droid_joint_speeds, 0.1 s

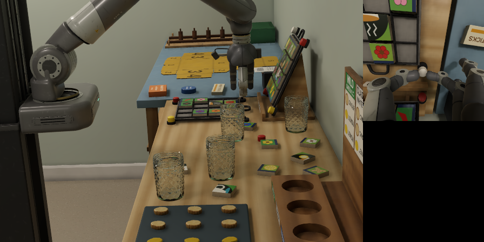R joints 2 45 37 84 -46 69 -64, 645 245 31, 1 5 -100, 9 100 5, 14, tips 0 -21 158, 30 94 176, 0 16 161, -30 95 176. Torso joints 686. Base. Camera 408 -1765 563, 1 96 -30, 100 -3 -6

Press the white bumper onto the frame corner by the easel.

[-0.02, 0.06, -0.03, 0.00, -0.01, -0.07, 0.04, 1.00, 0.000, 0.000, 0.000, 0.000, 0.000, 0.000, 0.000, 0.000, 0.000, 0.000, 0.000, 0.000, 0.000, 0.000, 0.000, 0.00]
